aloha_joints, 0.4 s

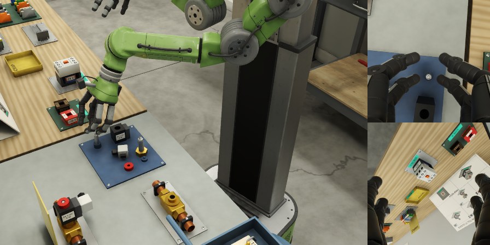R joints 90 -41 35 135 150 148 22, 196 -422 271, 46 -22 -86, 84 43 34, 126, tips 18 -74 147, 18 74 147, -18 74 147, -18 -74 147. L joints -50 13 13 68 136 84 -72, 493 -175 88, 49 -9 -87, -19 -98 0, 26, tips 18 21 146, 18 -20 146, -18 -21 147, -18 21 147. Torso joints 813. Base. Camera 1005 664 830, -58 -54 -61, -68 73 0
[-0.878, 0.235, 0.223, 1.184, 2.371, 1.472, -1.262, 0.20, 0.018, 0.021, 0.146, 0.018, -0.020, 0.146, -0.018, -0.021, 0.147, -0.018, 0.021, 0.147, 1.577, -0.708, 0.613, 2.359, 2.620, 2.576, 0.392, 1.00, 0.018, -0.074, 0.147, 0.018, 0.074, 0.147, -0.018, 0.074, 0.147, -0.018, -0.074, 0.147, 0.813, 0.000, 0.000, 0.000]

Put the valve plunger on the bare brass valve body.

[-0.878, 0.265, 0.175, 1.124, 2.395, 1.380, -1.200, 0.20, 0.018, 0.022, 0.146, 0.018, -0.021, 0.146, -0.018, -0.021, 0.146, -0.018, 0.021, 0.146, 1.577, -0.708, 0.613, 2.359, 2.620, 2.576, 0.392, 1.00, 0.018, -0.074, 0.147, 0.018, 0.074, 0.147, -0.018, 0.074, 0.147, -0.018, -0.074, 0.147, 0.813, 0.000, 0.000, 0.000]
